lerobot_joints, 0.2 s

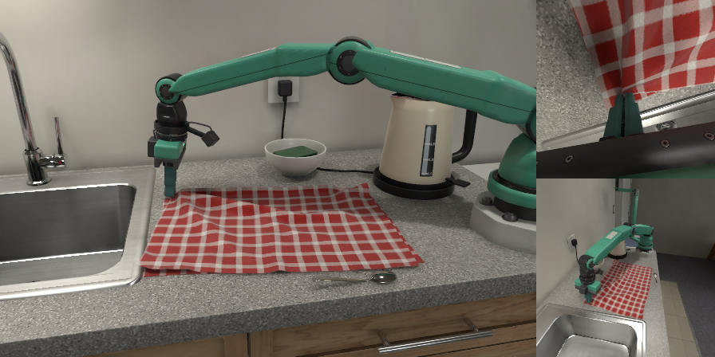R joints -22 71 34 68 -13, 642 263 23, 12 5 -99, -58 81 -3, 2. Camera -6 842 400, 52 -76 -38, -83 -56 -1
{"j1.pos": -22.3, "j2.pos": 71.1, "j3.pos": 34.1, "j4.pos": 67.6, "j5.pos": -13.4, "grip.pos": 1}

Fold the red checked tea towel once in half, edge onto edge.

{"j1.pos": -22.3, "j2.pos": 71.6, "j3.pos": 33.7, "j4.pos": 67.5, "j5.pos": -13.5, "grip.pos": 0}
